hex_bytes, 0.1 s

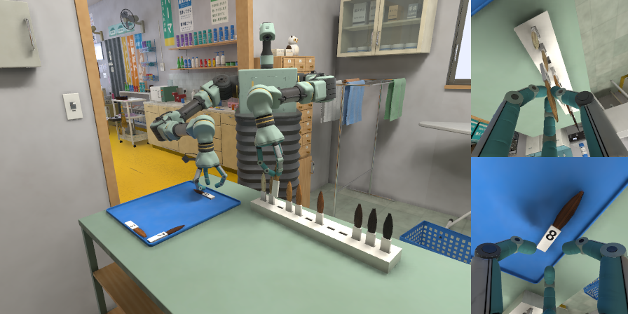R -116 442 1050, 3 100 -3, 69 0 72, 44, tips 0 -30 133, 26 15 132, -26 15 132. L 122 323 881, 21 96 -20, 66 2 75, 7, tips 0 10 147, 10 -6 146, -11 -6 146. Base. Camera 487, -1 29 96, 100 3 0

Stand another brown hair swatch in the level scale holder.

80980183F7F080D80BB1380080080080080080080080080081A8198538057E4827FFF800800800800800800800800800800800800
